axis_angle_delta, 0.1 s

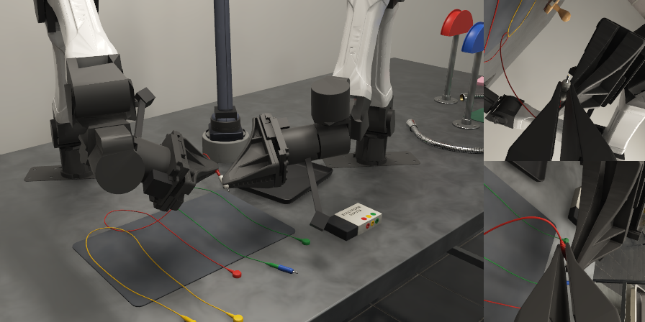R 329 -50 121, -24 84 -48, 20 53 83, 4. L 354 -22 106, 8 -99 -12, 49 -6 87, 7. Camera 1084 -85 461, -91 10 -40, 11 99 0

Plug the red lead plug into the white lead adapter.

right position: 0.2 0.1 0.0; rotation: 0.30 -0.95 -0.05 0.1; gripper: 0.0
left gripper: 0.0
